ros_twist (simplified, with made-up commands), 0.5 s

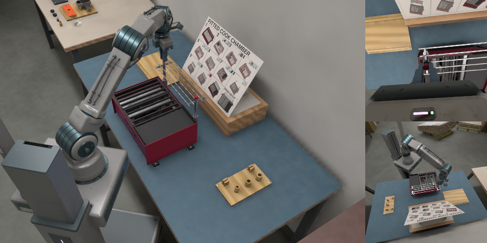R 649 -166 279, -1 -1 -100, -75 -67 1, 14. Base. Camera -607 -519 1252, 66 14 -74, 20 -98 0

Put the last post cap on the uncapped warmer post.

twist: {linear: {x: 0.000, y: 0.000, z: -0.020}, angular: {x: 0.00, y: 0.00, z: 0.00}}
gripper: {position: 0.000}
cmd_vel: {linear: {x: 0.000, y: 0.000}, angular: {z: 0.000}}
